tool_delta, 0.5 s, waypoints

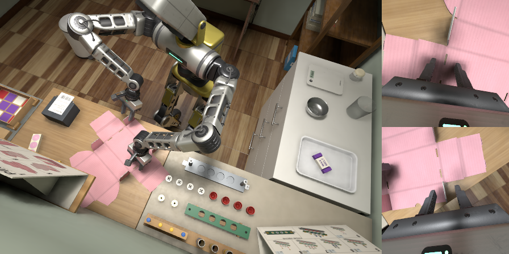R -263 983 507, -31 89 -33, -72 0 69, 46. L -197 1035 271, -24 94 -25, -72 0 70, 46. Base. Camera 1057, 5 91 42, 100 -6 0

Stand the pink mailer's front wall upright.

R484500530500500500500 L500500500499499500500 B500500500
